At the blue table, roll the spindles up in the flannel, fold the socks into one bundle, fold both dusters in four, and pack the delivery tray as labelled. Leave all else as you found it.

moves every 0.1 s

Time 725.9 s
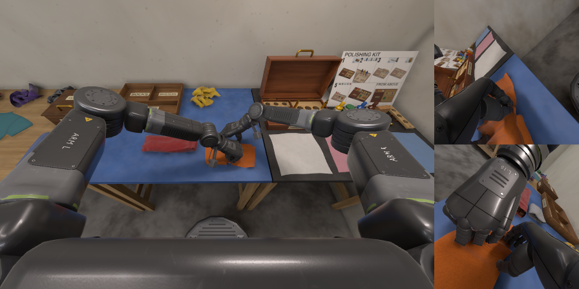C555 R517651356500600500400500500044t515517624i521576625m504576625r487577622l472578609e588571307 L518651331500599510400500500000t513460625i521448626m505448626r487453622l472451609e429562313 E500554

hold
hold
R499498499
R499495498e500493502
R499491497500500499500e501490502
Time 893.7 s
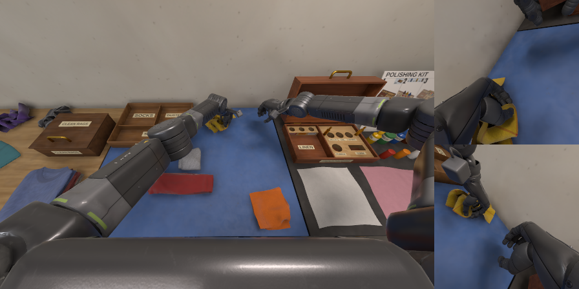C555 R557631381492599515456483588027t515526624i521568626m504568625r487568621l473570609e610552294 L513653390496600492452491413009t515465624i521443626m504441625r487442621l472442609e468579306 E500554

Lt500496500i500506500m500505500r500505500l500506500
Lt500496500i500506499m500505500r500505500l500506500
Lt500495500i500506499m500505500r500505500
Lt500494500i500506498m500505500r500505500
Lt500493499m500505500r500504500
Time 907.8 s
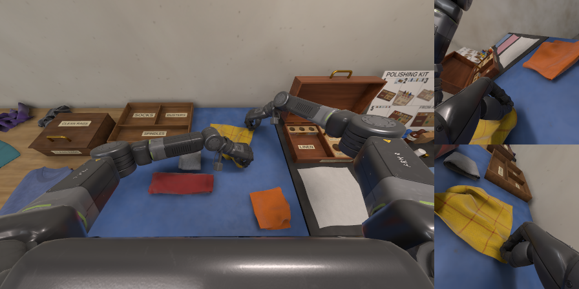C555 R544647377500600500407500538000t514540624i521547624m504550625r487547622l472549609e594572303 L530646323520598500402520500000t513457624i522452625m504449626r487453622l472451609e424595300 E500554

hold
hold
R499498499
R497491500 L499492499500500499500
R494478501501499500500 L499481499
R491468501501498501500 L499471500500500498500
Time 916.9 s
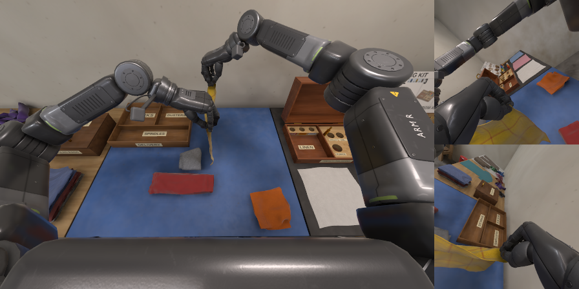C555 R492583380486599504405486527000t514540624i521547624m504550625r487547622l472549609e571542314 L492584323531595501405531499000t513457624i522451625m504449626r487453622l472451609e389569291 E500554

R486500498 L487500499500501502500
R492500499 L492500500500500503500
L498499499
hold
hold
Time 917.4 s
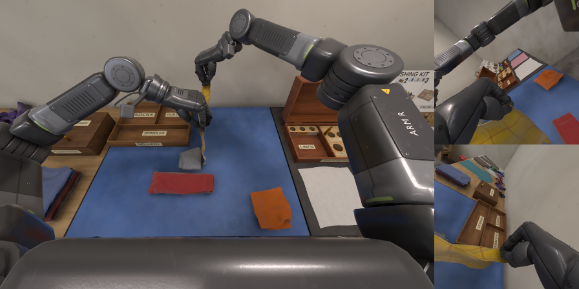C555 R487582380486599504405486527000t514540624i521547624m504550625r487547622l472549609e567541314 L488584323528596500404528500000t513457624i522451625m504448626r487453622l472451609e387567290 E500554

R501499498
hold
hold
hold
hold
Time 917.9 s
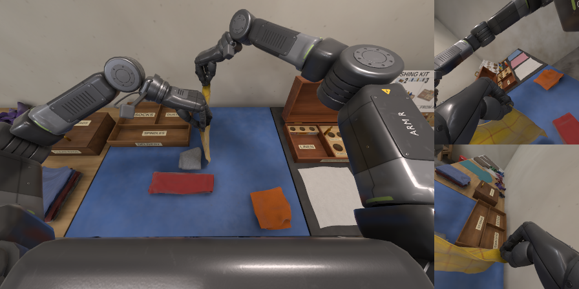C555 R487582380486599504405486527000t514540624i521547624m504550625r487547622l472549609e567541314 L488584323528596500404528500000t513457624i522451625m504448626r487453622l472451609e387567290 E500554

R502498499 L502499499
R503498498 L503499499
hold
hold
R501499499
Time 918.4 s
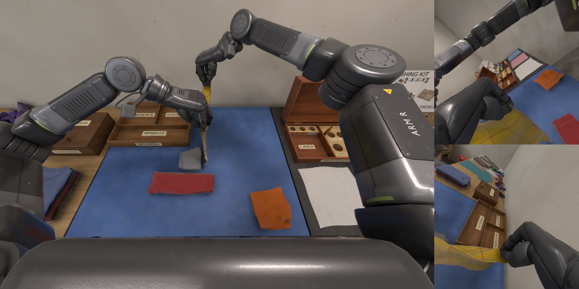C555 R488582379486599504405486527000t514540624i521547624m504550625r487547622l472549609e568541314 L488584323528596500404528500000t513457624i522451625m504448626r487453622l472451609e387567290 E500554

hold
hold
hold
hold
hold
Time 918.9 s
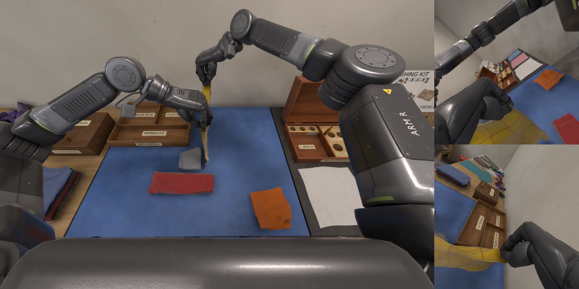C555 R488582380486599504405486527000t514540624i521547624m504550625r487547622l472549609e568541314 L489584323528596500404528500000t513457624i522451625m504448626r487453622l472451609e387567290 E500554

hold
hold
hold
hold
hold
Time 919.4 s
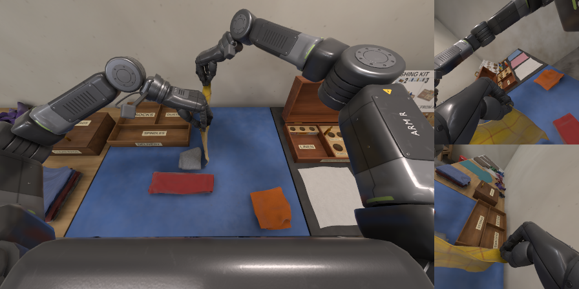C555 R488582380486599504405486527000t514540624i521547624m504550625r487547622l472549609e568541314 L489584323528596500404528500000t513457624i522451625m504448626r487453622l472451609e387567290 E500554

hold
hold
hold
hold
hold
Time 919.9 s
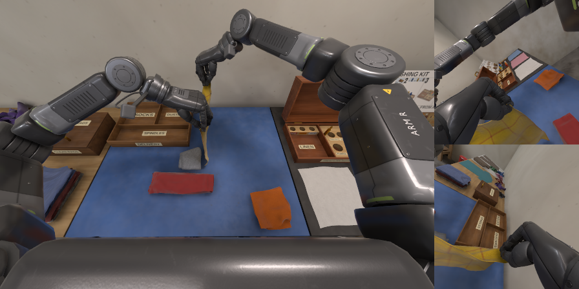C555 R488582380486599504405486527000t514540624i521547624m504550625r487547622l472549609e568541314 L489584323528596500404528500000t513457624i522451625m504448626r487453622l472451609e387567290 E500554

hold
hold
R502502499 L501501499
R503505499 L502503499500501501500
R504508499 L504506499
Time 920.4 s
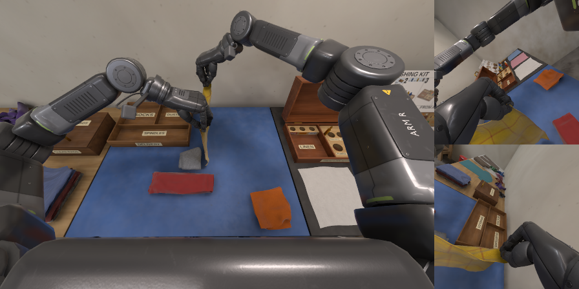C555 R488583380486599504405486527000t514540624i521547624m504550625r487547622l472549609e568542314 L489585323527596500404527500000t513457624i522451625m504448626r487453622l472451609e388568290 E500554

R506510499 L507508499500500501500
R508511499500501500500 L508510499
R510511499 L509511499500500501500
R512511499500501500500 L512512499
R514512499500501500500 L515512498500500502500
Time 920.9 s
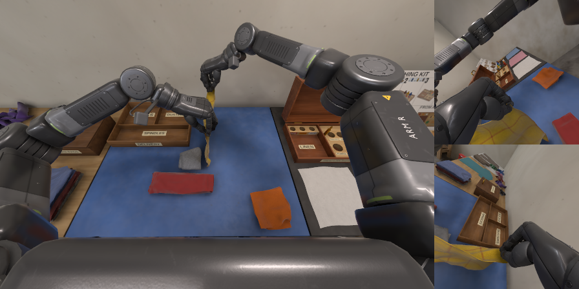C555 R492590380487599504405486529000t514540624i521547624m504550625r487547622l472549609e572545314 L493591323526597500403526500000t513457624i522451625m504448626r487453622l472451609e391570292 E500554

R518513499500502500500 L518513498
R521514499 L521514499501500502500
R523515499500502500500 L523516499
R523516499e516507495 L524516499500500501500e517504510
R524518499500502500500e516507495 L524518499500500502500
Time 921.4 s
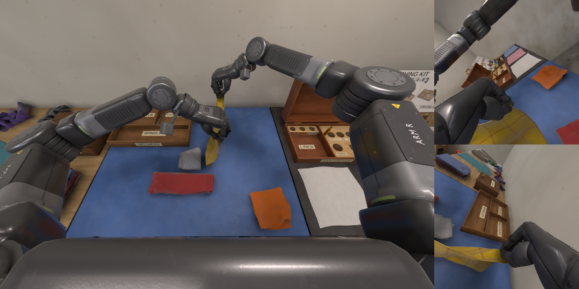C555 R502599380487599505406486532000t514540624i521547624m504550625r487547622l472549609e580550312 L503600323523597500403523500000t513457624i522451625m504448626r487453622l472451609e398574298 E500554

R523520498500502499500 L524520499501500502500
R524523498500502499500 L524523498501500502500
R525523499500502499500 L525523499500500502500
R526525499499503499500 L526525498500500503500
R525525499 L526525499
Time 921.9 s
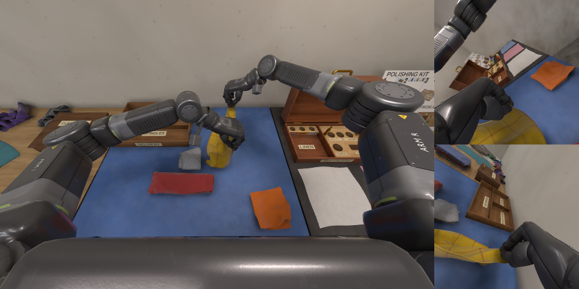C555 R514610380488599505407487535000t514540624i521547624m504550625r487547622l472549609e588556309 L515611323519598500402519500000t513457624i522451625m504448626r487453622l472451609e410579303 E500554

R525526499500503499500 L526526499501500502500
R525527499500504499500e510510494 L525527499501500502500
R524527499500504498500 L525527498500500502500
R525526500500504498500 L525526499500500502500
R524527499499504498500 L524527499501500502500
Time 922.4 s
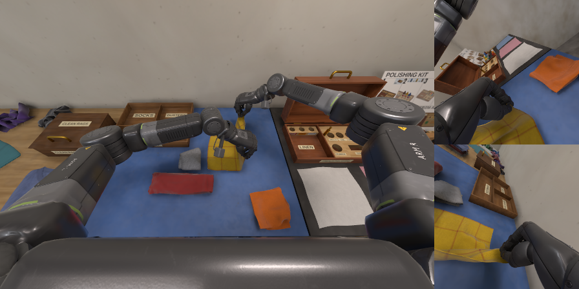C555 R529627380491599504410490542000t514540624i521547624m504550625r487547622l472549609e594563305 L530628323514599499401514500000t513457624i522451625m504448626r487453622l472451609e424586305 E500554

R523525499499504499500 L523525499501500502500
R522524499499503499500 L522523499500499502500
R521523499500502498500 L522521499500499502500
R520521499500501498500 L521520499501500502500
R519520499500501498500 L520519499501500502500
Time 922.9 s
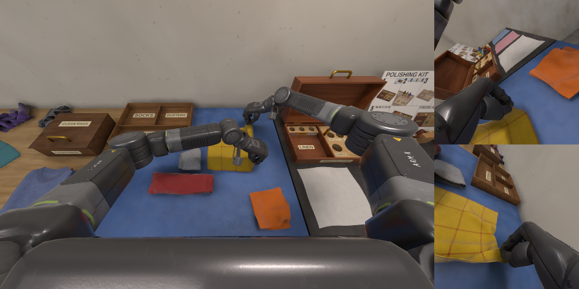C555 R541640380493600504412493546000t514540624i521547624m504550625r487547622l472549609e596570302 L542641323510599500401510500000t513457624i522451625m504448626r487453622l472451609e438591305 E500554

R519519499499502498500 L518517499501500502500e525502500
R516516499 L517514499500500502500
R514512499499501499500 L515511499500500502500
R513511499499501498500e498503500 L514510498
R512509499e498502501 L513508499501500501500
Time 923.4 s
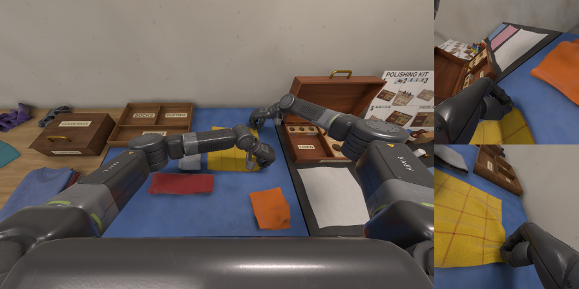C555 R550648380496600502412495548000t514540624i521547624m504550625r487547622l472549609e596574301 L551648323506600500400506500000t513457624i522451625m504448626r487453622l472451609e450592304 E500554

R511507499500501498500 L512507499501500502500
R510506499 L510505499
R509504499499501499500 L508504499500500501500
R505502499 L504501499
L501499499
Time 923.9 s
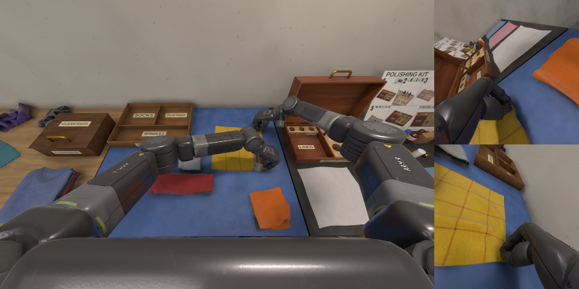C555 R556652380498600501413498550000t514540624i521547624m504550625r487547622l472549609e595576301 L557652323504600500400504500000t513457624i522451625m504448626r487453622l472451609e457593303 E500554

hold
hold
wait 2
R498498499 L498499499
R497498499 L497499499
hold
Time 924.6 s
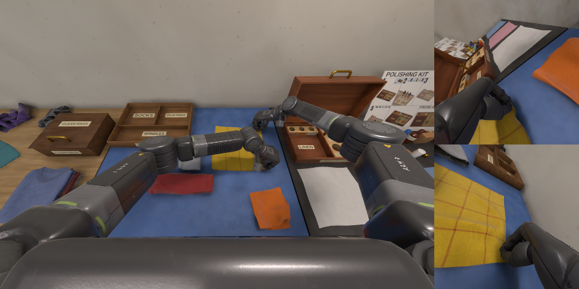C555 R555652380498600501413498550000t514540624i521547624m504550625r487547622l472549609e595576301 L556652323504600500400504500000t513457624i522451625m504448626r487453622l472451609e457593303 E500554

hold
hold
Rt503518493i499493497m500496498r500502500l500502500 L501498499t503483493i498509496m500505497r500498500l499499500
R499498499t502504498i500506501m500507500r499511501l498509501 L502497499t502498498i499498500m500495499r500493500l498492501
R500497500500500499500t501487500i501520502m500517501r499520501l499521501 L502496499t502516500i499481501m500487499r500482501l498480501
R500496499t501480501i500525501m501521501r500523501l500525500 L502496499t502522501i499479501m500483500r500472501l500478500
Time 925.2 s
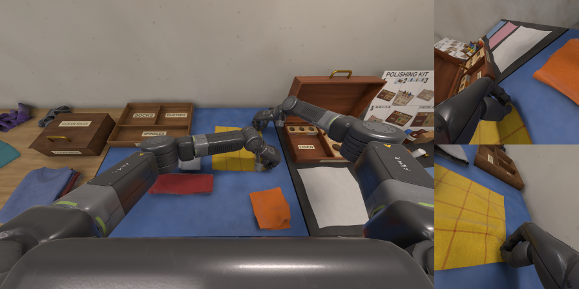C555 R555652380498600501413498550000t515539623i521552626m504556625r486557622l470558610e595575301 L557651323504600500400504500000t513459623i522446626m504443625r487446622l470443610e457592303 E500554

R500495499t500479501i500520500m501515500r501514500l502518499 L504496498t502526501i499480500m500486500r500479500l501485499
R500493499i499513499m500510500r501508499 L505495498t500514500i499488499m500489500r500490499l501493499
R501490498t500495500r501505499l501503499 L505492498t500505500i500495499r500498499l501494499
R501488497501501500500m500503500 L504490499
R501484497501503500500 L499483500500497499500
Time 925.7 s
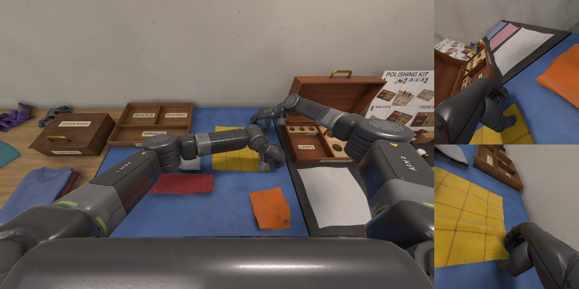C555 R556649380499600501413498550040t515519624i521574626m504574626r488574622l472576609e598573300 L560648323504600500400504500040t515481625i521426625m504426625r487426622l472424609e460591303 E500554

R500481495500505501500l500501500 L492477501500494498500
R500479494500505501500 L485474503500493498500
R500481494501505501500 L483476503500494498500
R500488496 L489484502500496499500
R499495498
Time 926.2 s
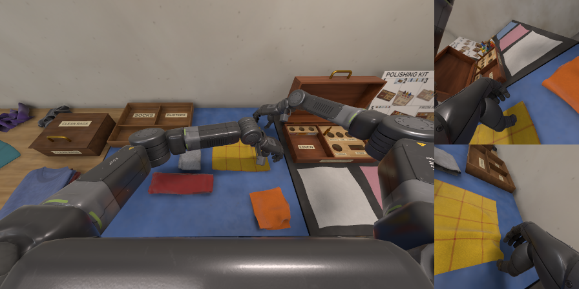C555 R557640378498600503418497557041t515519625i521574626m504574626r488575622l472577609e605567297 L554637324507600501401507490040t515481625i521426625m504426625r487426622l472423609e451588307 E500554

L499499499
hold
R499498498500501500500 L497499500500499500500
R499496496500504500500e504492499 L489496502500493499500
R500494495500508500500 L479493505500487499500e479498502
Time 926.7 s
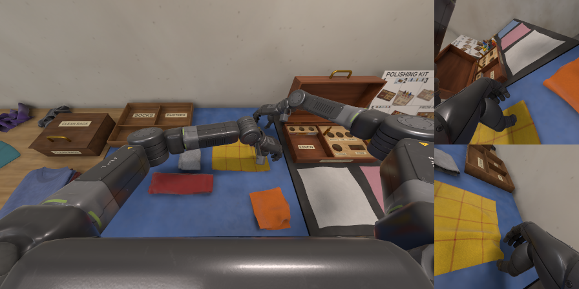C555 R556640378497600502419497558041t515519625i521574626m504574626r488575622l472577609e605566297 L553637325506600501401507488040t515481625i521426625m504426625r487426622l472423609e449588306 E500554

R500493494500509500500 L471493508500485500500
R500493494500509500500 L467493511500484501500
R501494494500509500500 L465494512500484501500
R501495494500509500500 L464494513500485501500
R500496493500509500500 L464495514500485500500
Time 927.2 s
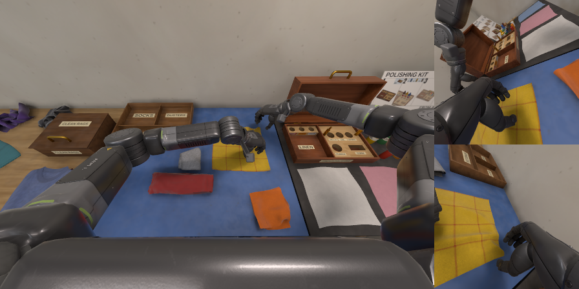C555 R557637375498600503430496572041t515519625i521574626m504574626r488575622l472577609e610560295 L536634331506600503409506458040t515481625i521426625m504426625r487426622l472423609e433588306 E500554

R499496492500509500500 L464495514500484500500
R500496492500509500500 L466497513499484501500
R500497491500509500500 L470498514499484501500
R499499490499510499500 L474499514500484501500e486500497
R498499489499511499500 L475500514500483501500e489500497
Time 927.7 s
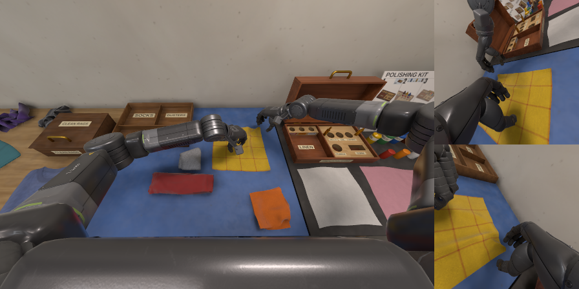C555 R558636372498600503442497581041t515519625i521574626m504574626r488575622l472577609e612553293 L521633338504600503424505435040t515481625i521426625m504426625r487426622l472423609e422590303 E500554

R497499487499512500500e505497495 L476501515499483501500
R497499485499513500500 L476502516498483501500
R498501484499513500500 L478504515499483501500
R498501484499513500500 L479504515499484501500
R497501483499513499500 L480504515499483501500
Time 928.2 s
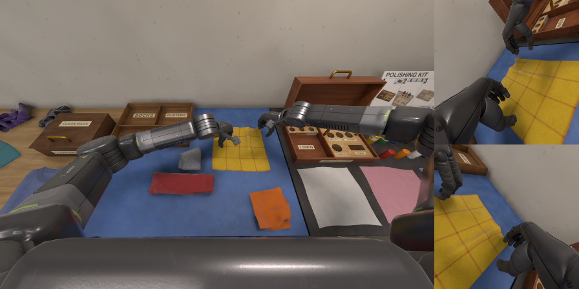C555 R557637364499600501464499593041t515519625i521574626m504574626r488575622l472577609e615554290 L507635348502600502450502413040t515481625i521426625m504426625r487426622l472423609e418591301 E500554

R497501484499512499500 L483505513499483501500
R497501485499512500500 L488506510499483501500
R497503486499512500500 L491507508499484501500
R497505487499510499500 L493509507499488501500
R497508488500509499500 L495511505500492500500
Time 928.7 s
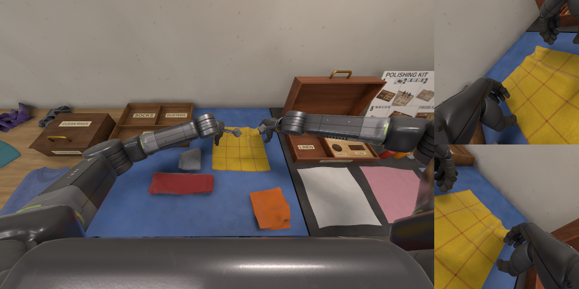C555 R556639357500600500483500599041t515519625i521574626m504574626r488575622l472577609e617558288 L501638353500600500476500403040t515481625i521426625m504426625r487426622l472423609e421594300 E500554

R496512489500508500500 L497514503500494500500
R496514489499507500500 L498515502500495500500e505504500
R498509493499505500500 L499509501e503501501
L499502500500499500500
hold
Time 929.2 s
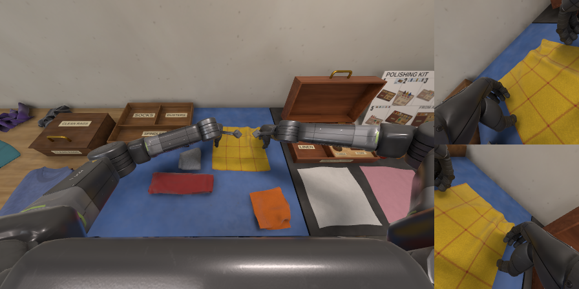C555 R555644352500600499495501600041t515519625i521574626m504574626r488575622l472577609e616562288 L500645355500600499485499401040t515481625i521426625m504426625r487426622l472423609e423596299 E500554

hold
R498505500 L499504500
R498511501e495503505 L498510502
R499513501500499499500 L498512502
R499510501 L499511501
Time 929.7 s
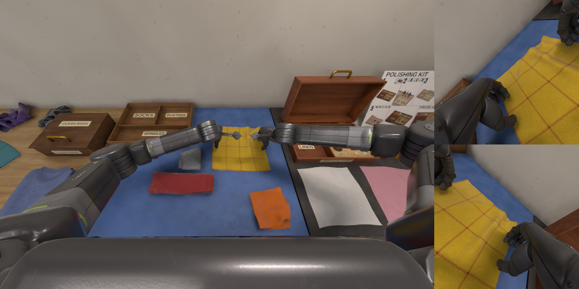C555 R555648353500600499495501600041t515519625i521574626m504574626r488575622l472577609e615563290 L500648356500600499485499401040t515481625i521426625m504426625r487426622l472423609e423597299 E500554

R499509500 L499509499
R499507499 L499508499
R499506499 L499506499
R499505499 L499505499
hold
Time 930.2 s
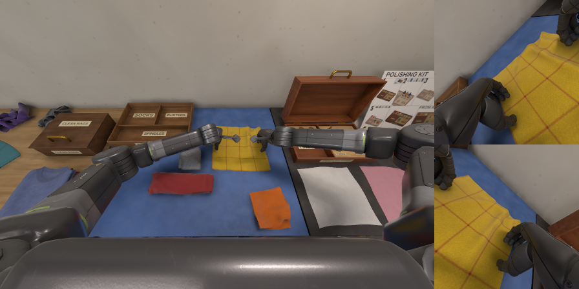C555 R555653353501600499494501600041t515519625i521574626m504574625r488575622l472577609e613566290 L500653356500600499485499401040t515481625i521426625m504426625r487426622l472423609e424599298 E500554

hold
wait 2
R499501499 L499501499
R499502499m499500500 L499502499
R499503499 L499503499
hold
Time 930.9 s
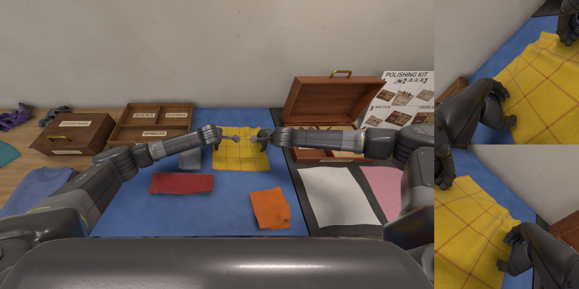C555 R555653354501600499494501600040t515519625i520574625m504574625r488575622l472577609e613566291 L500653357500600500485500401040t515481625i521426625m504426625r487426622l472423609e424599298 E500554

Ri501501500m500501500 Lm500499501
Rt500501500
Rm500502500
Li500499501
Rt500504499i501498500m500498500r500497500l500497500 Lt500496500i500502501m500502501r500503500l500504500
Rt500506500i500496500m500496501r500495500l500495500 Lt500494499i500504500m500504500r500505500l500506500
Rr500495500l500495500 Lt500494500i500506500m500505500r500505500
Ri500496500m500496500r500495500l500495500 L499503498499500501500t500495500i500507500m500505500r500505500l500506500
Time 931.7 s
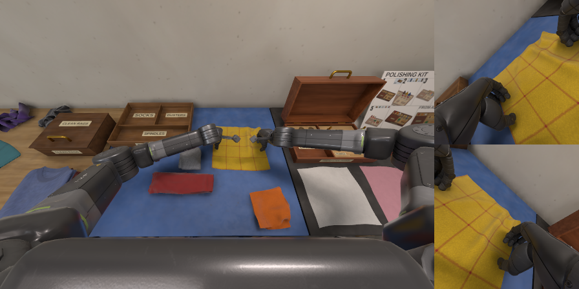C555 R555653354501600499494501600034t515523624i521571625m504571625r488571622l472573609e613566290 L500653357501600500485500401033t515477624i521429626m504429625r487430622l472428609e424599298 E500554

Rt500505500i500496500m500495500r500495500l500495500 Lt500496500m500505500r500505500l500505500
Ri500496500m500495500r500495500l500495500 Lt500495500i500507500m500505500r500505500l501505500
Rt500506500i500496500m500495500r500495500l500495500 Lt500495500i500507500m500505500r500505500l501505500
R500503498500500500500t500506500i500495500m500495500r500495500l500495500 Lt500496500i500507499m500505500r500505500l500505500
Rt501506500i500495500m500495500r500495500l500495500 Lt500496500i500507499m500505500r500505500l500504500
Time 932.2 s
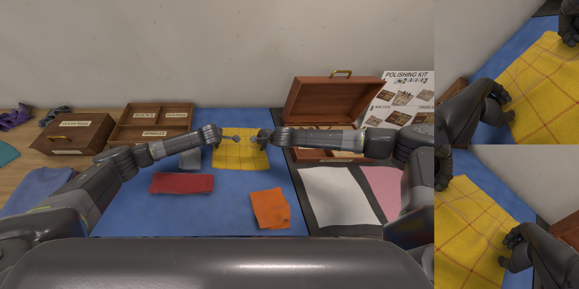C555 R555653354500600499494501600024t514526625i521566625m504564625r488564622l472565609e613566291 L500653357500600500485500401018t515470625i521438626m504437625r487437622l473436609e424599298 E500554

Rt501507499i500495500m500495500r500495500l500495500 Lt500495500i500507500m500505500r500505500l500504500
R500502499t501507499i500495500m500495500r500495500l500495500 Li500505500m500505500r500505500l500505500
Rt500507499i500494499m500495500r500495500l500495500 Lt500495500i500505500m500505500r500505500
Ri500494500m500495500r500495500l501495500 Lt500495500i500506500m500505500r500506500l500505500
R500503498t500504500i500495500m500495500r500495500l501495500 Lt500495500i500506500m500505500r500506500l500505500
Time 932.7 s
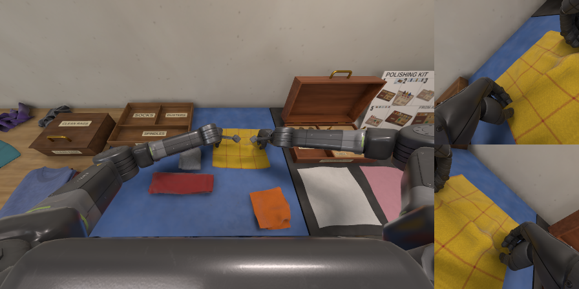C555 R555653354500600499494501600009t515534624i521559625m504557625r488556622l472557609e613566290 L500653357500600500485500401005t515465625i521446626m504445625r487445622l472443609e424599298 E500554

Rt500504500i500496500m500495500r500495500l500495500 Lt500494500i500507499m500505500r500506500l500505500
Rt500504500i500494500m500495500r500495500l500495500 Lt500494500i500506498m500505500r500506500l500505500
Rt500505500i500494500m500495500r500495500l500495500 Lt500497500i500504499m500505500l500505500
Rt500505500i500494500m500495500r500496500 Lt500496499
Rt500507500i500494499m500495500 Lt500487496i499508497m500503498
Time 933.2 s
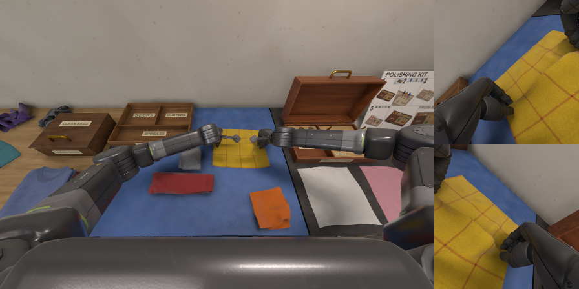C555 R555653354500600500494500600001t515536625i521554626m504551626r488549622l472550609e613566290 L500653357500600500485500401000t515463626i522447626m504449626r487453622l472450609e425599298 E500554

R500503497t501508498i500494498m500497499l500499500 Lt501479493i498513495m500504497
R500503497t502517494i499489496m501494497 Lt502474490i498515494m500506496
Rt502525490i498485494m501491495
Rt503526490i498484494
L498502499
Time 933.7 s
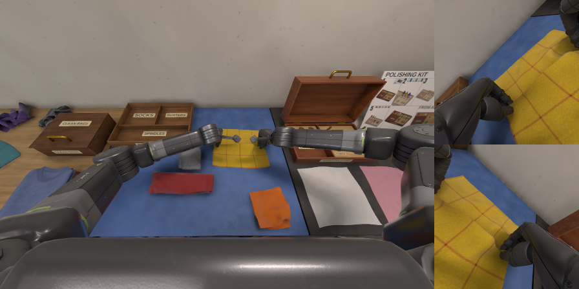C555 R555653354501600500494500600000t514537625i519553626m503551626r488547622l472549609e613566291 L500653356500600499485499401000t515462625i522448626m503449626r487453622l472451609e425599298 E500554

hold
hold
Rt504526490 L499503499
hold
hold
hold
hold
R501504498
L498503499
R501503498
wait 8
R501504498
hold
hold
R502502498 L498502500
R503499498 L498499499
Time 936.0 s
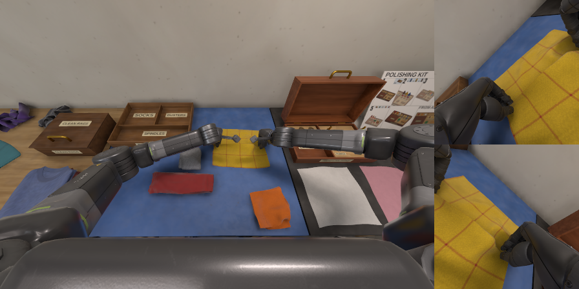C555 R555653354501600499494501600000t513536625i519551626m503551626r488547622l472549609e614566290 L500653356500600499484499401000t516462625i522448626m503449625r487453622l472451609e424599298 E500554

R503496498500500501500 L498496499500500500500
R502491499 L498492499
R501486500501500500500 L499486499501500500500
R501481500502499500500 L499481499502499500500m501504498
R500477500 L499477500502498500500
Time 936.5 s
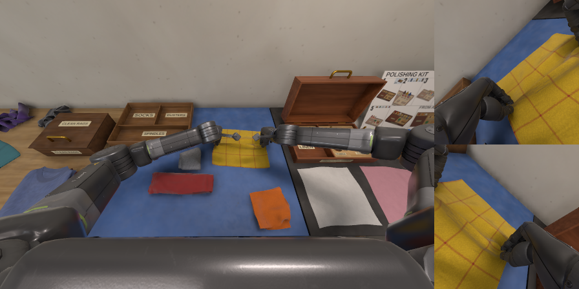C555 R556648353500600500494499600000t513536626i519551626m503552627r488547622l472549609e616564288 L499648356500600500485500401000t516461625i523448626m503451624r487453622l472451609e423597298 E500554

R501474502501499500500 L499474500502498500500
R501474502501498500500 L499474500
R501474502502498500500e505486496 L499474500501499499500
R500475501502499500500e504486497 L499475500502499499500
R500476501502499500500 L499476499502499500500
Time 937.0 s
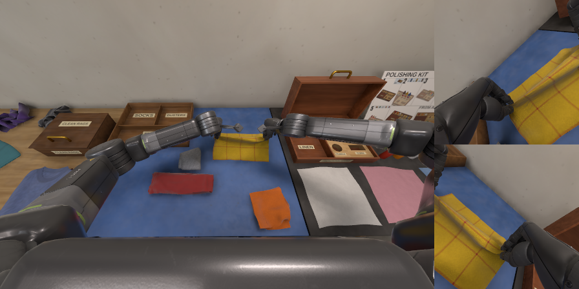C555 R557635355499600504491496600000t513536626i519551626m503552627r488547622l472549609e619557285 L499635357501600503488504401000t516461625i523448626m504451625r487453622l472451609e422594300 E500554

R500477501 L499477499e499490506
R501476502502500500500 L500476500502499500500e499488507
R500477502502500500500 L499478500
R500478501502499500500 L499478500502500500500
R499477501 L499477500502500500500
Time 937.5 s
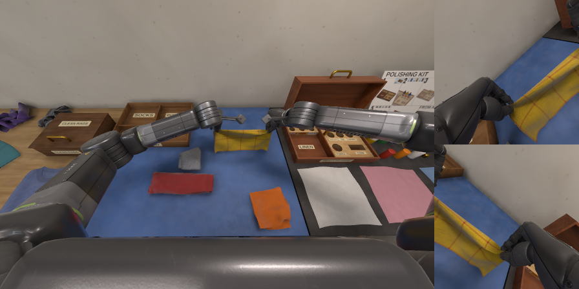C555 R557623356499600507490493599000t513536626i519551626m503552627r488547622l472549609e621552283 L500623357500600506489506401000t516461625i523448626m504451625r487453622l472451609e422588303 E500554

R499479501502499500500 L499479500502499500500
R499486500 L499487499
R500495499
hold
L499499500
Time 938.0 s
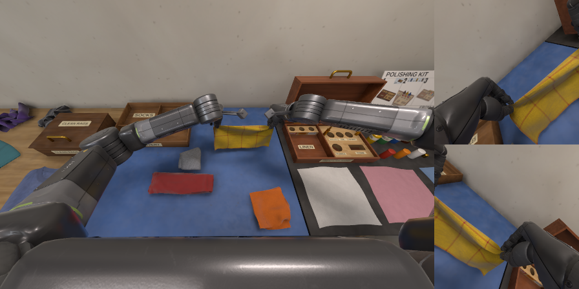C555 R557617357499600508489492599000t513536626i519551626m503552627r488547622l472549609e622550282 L500617357500600508490508401000t516461625i523448626m504451625r487453622l472451609e422586305 E500554

hold
hold
hold
hold
hold
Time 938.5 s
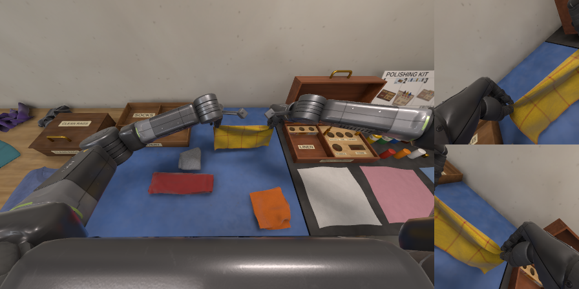C555 R557617357499600508489492599000t513536626i519551626m503552627r488547622l472549609e622550282 L500617357500600508490508401000t516461625i523448626m504451625r487453622l472451609e422586305 E500554

hold
hold
hold
hold
hold
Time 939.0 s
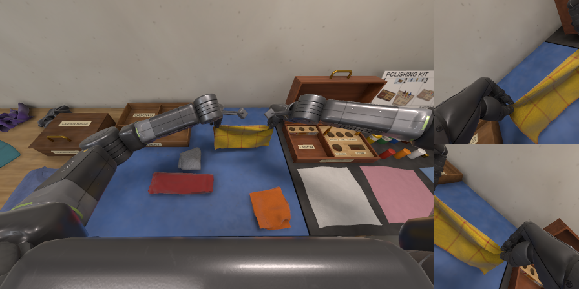C555 R557617357499600508489492599000t513536626i519551626m503552627r488547622l472549609e622550282 L500617357500600508490508401000t516461625i523448626m504451625r487453622l472451609e422586305 E500554

hold
hold
hold
hold
hold
